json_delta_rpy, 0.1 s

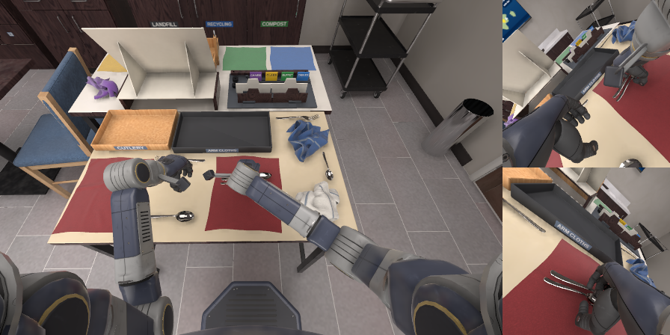R 506 28 18, 0 0 -100, 100 -6 0, 13, tips 18 27 106, 17 67 107, 6 44 74, -10 40 66, -21 39 59. L 450 212 112, 0 0 -100, -97 25 0, 41, tips 14 -19 124, 21 -75 125, 4 -75 125, -13 -75 122, -28 -77 110. Base. Head 0 56. Camera 104 1 706, 56 0 -83, 0 -100 0

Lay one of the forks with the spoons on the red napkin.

{"right": {"position": {"x": 1.0, "y": -0.8, "z": 5.4}, "grip": 0.14}}
